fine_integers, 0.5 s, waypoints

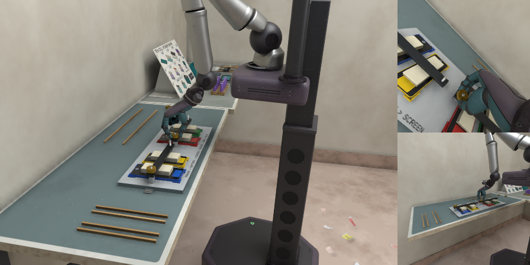R 340 189 65, 0 0 -100, 95 31 0, 20, tips 10 29 124, 24 63 125, 6 64 125, -10 41 58, -22 40 53. Base. Camera -135 1280 573, 30 -87 -39, -94 -33 1
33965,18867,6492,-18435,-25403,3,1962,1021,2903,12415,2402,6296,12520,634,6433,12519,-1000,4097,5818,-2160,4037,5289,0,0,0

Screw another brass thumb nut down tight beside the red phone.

34130,18829,6523,-22302,-22094,4,360,2169,6410,10812,2105,4769,11972,544,4737,11720,-1001,4217,5583,-2149,4102,5125,8,11,0
